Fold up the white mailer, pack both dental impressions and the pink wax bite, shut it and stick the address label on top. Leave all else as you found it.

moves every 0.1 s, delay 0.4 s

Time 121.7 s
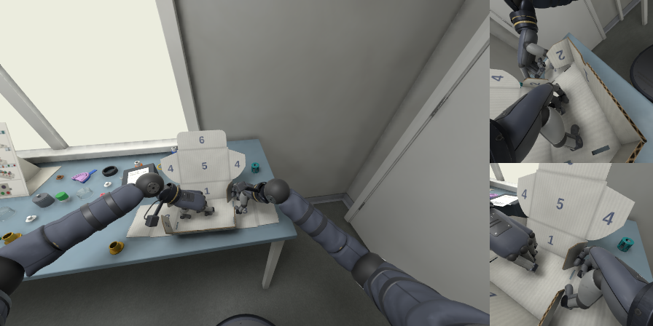C540 R488629345453587487471499596025t516521606i516578608m507544574r490540566l478539559e582619287 L457637336497600509401499483031t516485607i516423607m506457574r490460566l478461560e383588271

R530501496501495498500t499496500
R536500496502493497500t499499500
R535499498502492497500t500502500
R529499501503490497500
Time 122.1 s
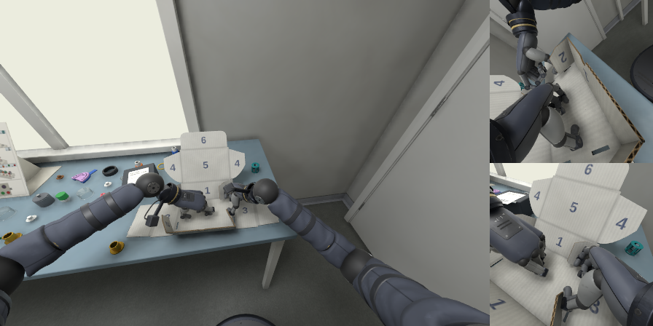C540 R485630344456589486470500595030t516515607i516577608m507544574r490540566l478539559e578620289 L457637336498600509401499483031t516485607i516422607m506457574r490460566l478461560e383588271

R525498503505487496500
R522498504506485496500
R520498504506486497500
R513500504503492498500
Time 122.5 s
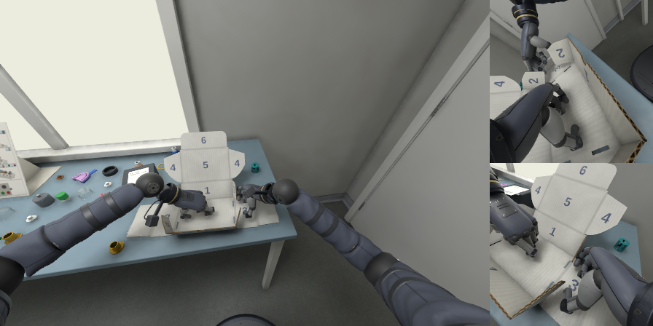C540 R500629342461591485459498591030t516515607i516577608m507544574r490540566l478539559e592616287 L457637336498600509401499483031t516485607i516422607m506457574r490460566l478461560e383588271

hold
hold
hold
R505502504503494499500t501507499i501492500
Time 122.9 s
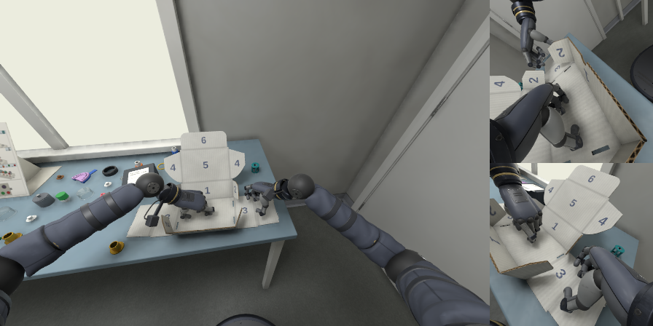C540 R508628343468594486443493582030t516516607i516577608m507544574r490540566l478539559e599611287 L457637336498600509401499483031t516485607i516422607m506457574r490460566l478461560e383588271

R512502505506488497500t502511499i502488500
R516502505507485497500i501488500
R516502505507485497500t501508500i501495500
R516502506508486497500t500505500i500496500
R516502506508486498500t500504500
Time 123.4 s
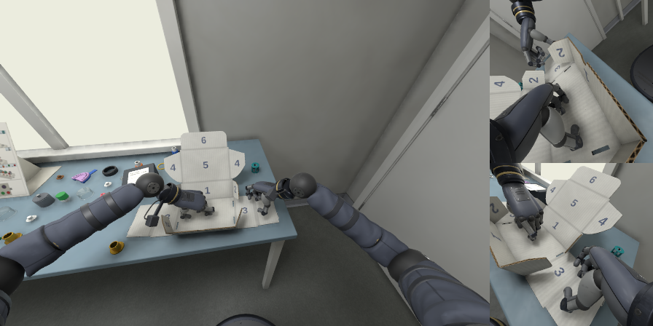C540 R509628343469594487440492580028t516517607i516576608m507544574r490540566l478539559e601609286 L457637336498600509401499483031t516485607i516422607m506457574r490460566l478461560e383588271

R516503505507485498500t499496499i500497499 Lt502506499
R516503505507485497500t500502497i501492496m500500498r500501498l501500498
R515502505507485497500t500501500i500499500m500500501r500501500l501500500
R515502505507486497500t501506498i501496498m500500499r500500499l500500499
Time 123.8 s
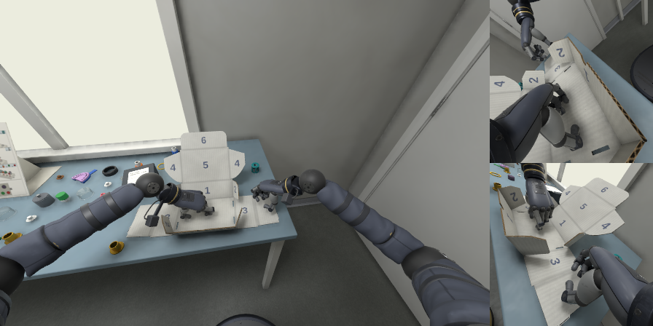C540 R517629345476597492424486564010t517529607i518565608m507544574r490540566l478539559e607605286 L457637336498600509401499483031t516485607i516422607m506457574r490460566l478461560e383588271

R515503505507486497500t500501501i499504502m500500502r500500501l500500501
R515503505507486497500
R509502504505491498500r500500501
Lt502507499
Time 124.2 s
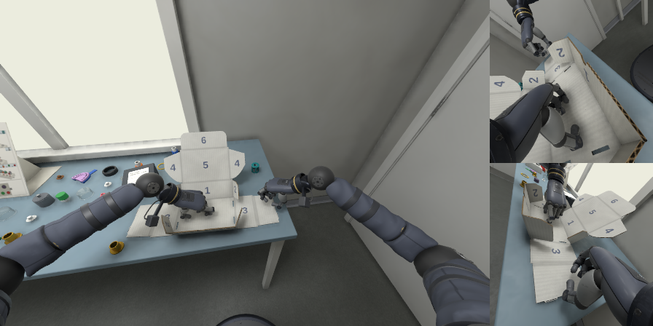C540 R524629346480598498412483544006t517530605i519559606m507543573r490541565l479539558e611601285 L457637336498600509401499483031t516485607i516422607m506457574r490460566l478461560e383588271

hold
R499502502499500500500
hold
hold
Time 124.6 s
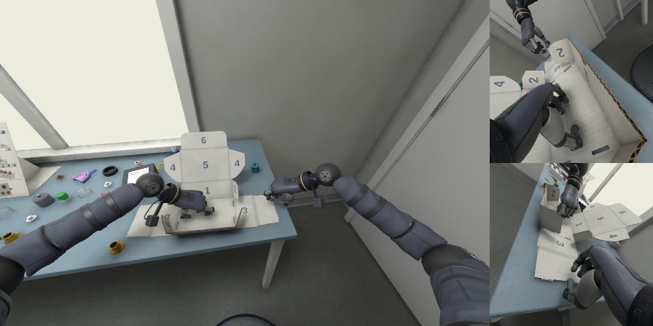C540 R530629347483598505405483526006t517532606i518562608m507543575r490540566l479539559e613599285 L457637336497600509401499483031t516485607i516423607m506457574r490460566l478461560e383588271

R500507503
R500512503
R499515502
R499515502
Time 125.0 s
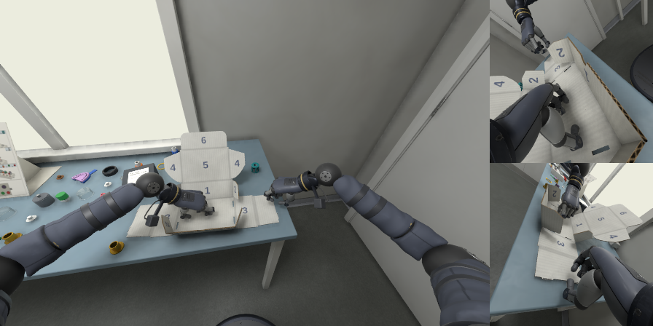C540 R530629347483598505405483526006t517531606i518563608m507543575r490540566l479539559e613599284 L457637336497600509401499483031t516486607i516423607m506457574r490460566l478461560e383588272

R499515502
R499513502
R495509502
R491504502
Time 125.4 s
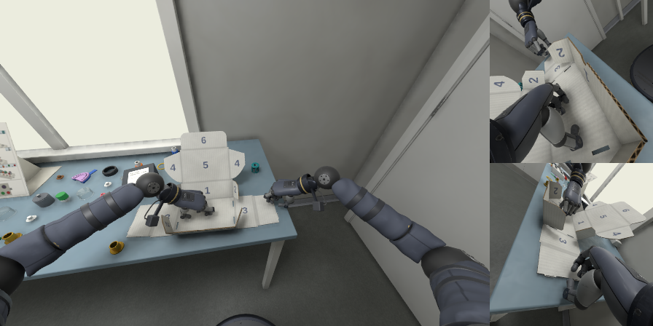C540 R530634347483598505405483526006t517531606i518563608m507543575r490540566l479539559e613600284 L457637336497600509401499483031t516486607i516423607m506457574r490460566l478461560e383588272

R488503501 Li498488505
R488501501t501500501
R489491501499500498500
R488481501498499496500
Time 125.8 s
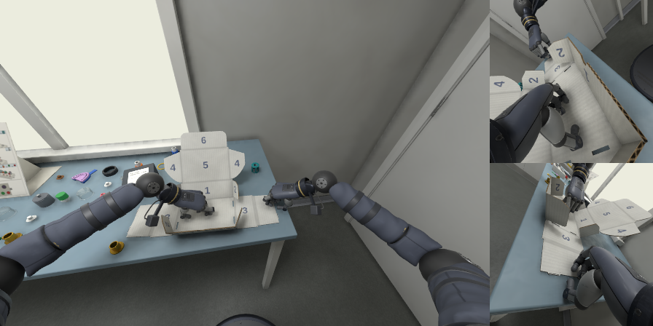C540 R528637348483598505405483526006t517532606i518563608m507543575r490540566l479539559e611602283 L457637336497600509401499483031t516486607i516423607m506457574r490460566l478461560e383588272

R484475500498497495500t502503498
R479474499498496496500t503505496 Lt501506499i498486505
R474478498499493498500t503506495
R469483498499491501500t504507495
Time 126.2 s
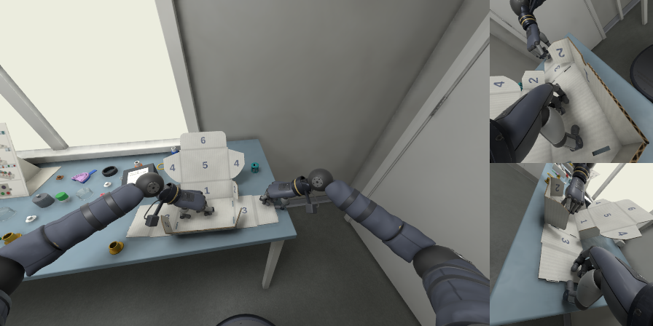C540 R526635347486599504405485526010t516528609i518563608m507543575r490540566l479539559e610602285 L457637336497600509401498483031t516486607i516423607m506457574r490460566l478461560e382588271

R467489497500490506500t503508496
R467495497500489509500t503506499
R470501498500490511500 Li498486505
R472503498500491511500
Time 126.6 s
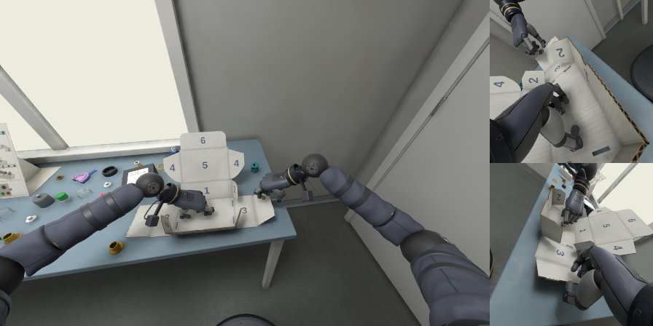C540 R520623347490600503402490518009t516528606i518563608m507543575r490540566l479539559e606599293 L456637336497600509401498483031t516486608i516423607m506457574r490460566l478461560e382588272

R481505500500493504500t501498503
R491505502500496495500t501497503
R501507503500498489500t500496503
R507510503499499487500t499495504
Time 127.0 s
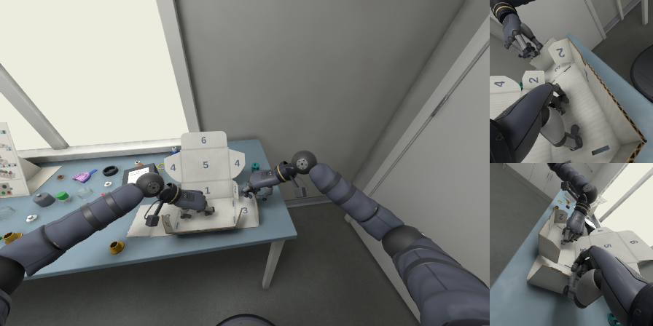C540 R506620344476597500403476502001t519536603i518563608m507543575r490540566l479539559e597602297 L457637336497600509401499483031t516485608i516422607m506457574r490460566l478461560e383588272

R509512504499500486500t499494504 Lt502507498
R508510504500500486500
R504507503500500491500t499498501
hold
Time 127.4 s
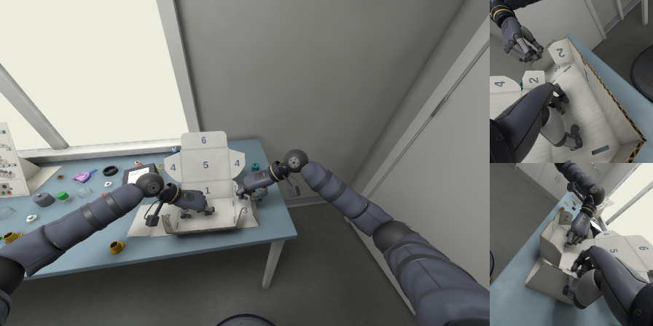C540 R506622344487599500401487498005t519533606i518563608m507543575r490540566l479539559e595600301 L457637336498600509401499483031t516485608i516422607m506457574r490460566l478461560e383588272

Rt499500500 Lt502507499i498486505
Rt499501499
Rt500506499i501496500
Rt500506499i501495500
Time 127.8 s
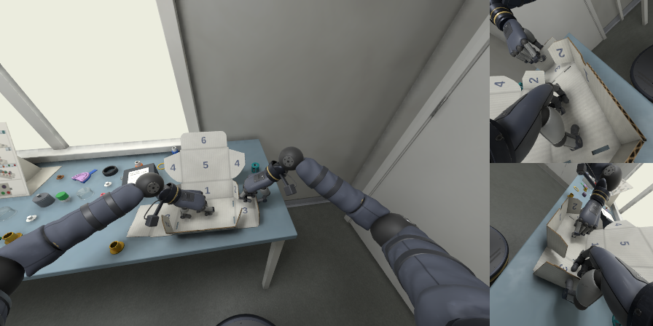C540 R509625344500600500400500498008t518530608i518563608m507543575r490540565l479539559e594598303 L457637336498600509401499483031t516485607i516422607m506457574r490460566l478461560e383588271

Rt500500499
Ri500495500 Li498485504
Ri500495500
Ri500495500
Ri500499500
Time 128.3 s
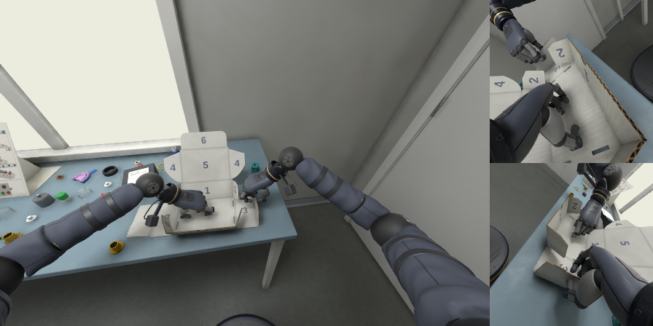C540 R509625344500600500400500498004t517532608i519559608m507543575r490540565l479539559e593598303 L457637336498600509401499483031t516485608i516422607m506457574r490460566l478461560e383588271

Rt501505498i501498498m500500499r499500500l500500499
Rt501510496i501493495m500500497r500500498l500500498
Rt502515493i503489492r500500497l501500497
Rt501514492i502490493m500500497 Lt503507498
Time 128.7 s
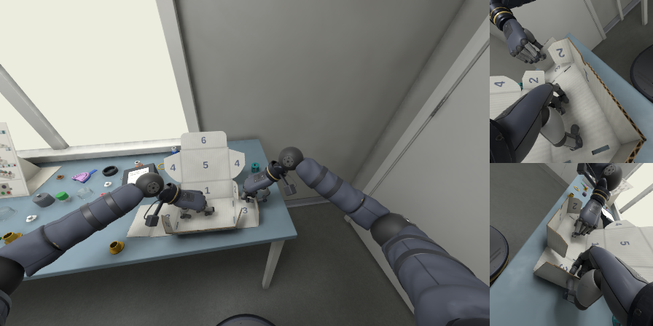C540 R509625344500600500400500498003t517530607i519553608m507543575r490540565l479539559e594598303 L457637336498600509401499483031t516485608i516422607m506457574r490460566l478461560e383588271

Rt502517491i502491495m500500497r500500497l501501497 Li499485504
R498502503r500500497 Lt503507499
Ri502490495m500500497l500500498
Ri502490494m500500497r500501497l500500498
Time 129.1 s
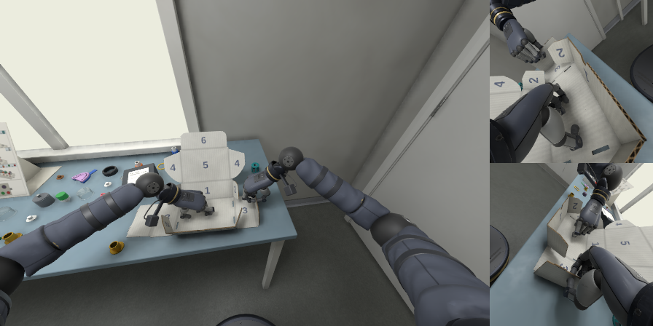C540 R509625344500600500400500498000t518534606i520549604m507545573r490540563l479539557e593598303 L457637336497600509401499484031t516485608i516422607m506457574r490460566l478461560e382588271

Rm500500497l500500498
hold
Rm500500497r500501498l500501498 Li498486505
hold
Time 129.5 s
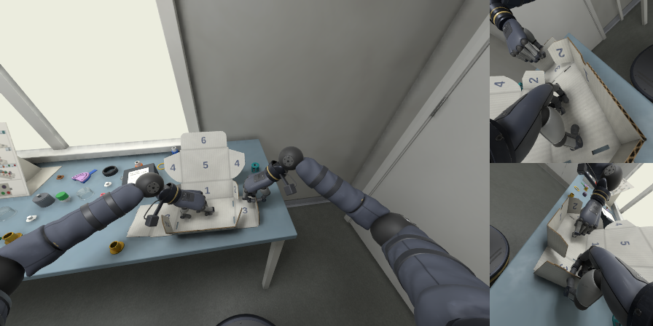C540 R509624344500600500400500498000t518534607i520548605m507546571r490540560l479540554e593598304 L457637336498600509401499484031t516485607i516422607m506457574r490460566l478461560e383588272

R500503502
Rm500500497r499501499l500501499 Li498487505
R501502501
R501501501
